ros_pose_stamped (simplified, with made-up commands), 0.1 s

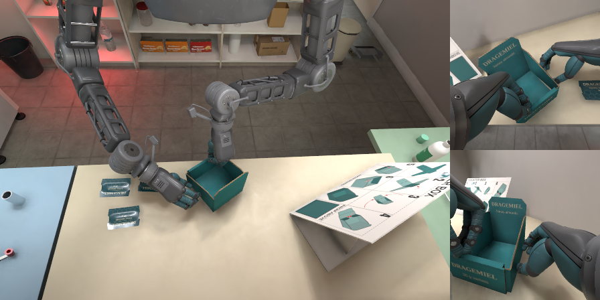R 387 -75 44, -10 57 -81, 84 49 24, 30, tips 15 24 124, 21 69 125, 4 69 125, -12 70 121. L 294 -11 78, -18 -26 -95, -90 -35 26, 0, tips 14 -39 124, 22 -48 125, 4 -49 124, -12 -46 121. Camera 660 -44 745, -51 10 -86, 9 99 7
right_pose: {position: {x: 0.3872, y: -0.0754, z: 0.0441}, orientation: {x: -0.444, y: -0.842, z: -0.241, w: 0.189}}
right_gripper: {position: 0.0297}
right_thumb: {thumb_x: 0.0148, thumb_y: 0.0244, thumb_z: 0.1241}
right_index: {index_x: 0.0207, index_y: 0.0693, index_z: 0.1252}
right_middle: {middle_x: 0.0042, middle_y: 0.0688, middle_z: 0.1250}
right_ring: {ring_x: -0.0123, ring_y: 0.0701, ring_z: 0.1215}
left_pose: {position: {x: 0.2938, y: -0.0106, z: 0.0775}, orientation: {x: 0.820, y: -0.549, z: -0.001, w: 0.160}}
left_gripper: {position: 0.0000}
left_thumb: {thumb_x: 0.0142, thumb_y: -0.0391, thumb_z: 0.1241}
left_index: {index_x: 0.0216, index_y: -0.0480, index_z: 0.1248}
left_middle: {middle_x: 0.0044, middle_y: -0.0494, middle_z: 0.1241}
left_ring: {ring_x: -0.0124, ring_y: -0.0462, ring_z: 0.1212}

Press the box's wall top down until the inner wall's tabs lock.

right_pose: {position: {x: 0.3816, y: -0.0704, z: 0.0436}, orientation: {x: -0.455, y: -0.836, z: -0.242, w: 0.190}}
right_gripper: {position: 0.0298}
right_thumb: {thumb_x: 0.0152, thumb_y: 0.0247, thumb_z: 0.1243}
right_index: {index_x: 0.0213, index_y: 0.0692, index_z: 0.1248}
right_middle: {middle_x: 0.0042, middle_y: 0.0689, middle_z: 0.1249}
right_ring: {ring_x: -0.0122, ring_y: 0.0701, ring_z: 0.1214}
left_pose: {position: {x: 0.2904, y: -0.0082, z: 0.0658}, orientation: {x: 0.821, y: -0.549, z: -0.005, w: 0.156}}
left_thumb: {thumb_x: 0.0160, thumb_y: -0.0472, thumb_z: 0.1219}
left_index: {index_x: 0.0210, index_y: -0.0445, index_z: 0.1234}
left_middle: {middle_x: 0.0044, middle_y: -0.0488, middle_z: 0.1243}
left_ring: {ring_x: -0.0126, ring_y: -0.0465, ring_z: 0.1214}
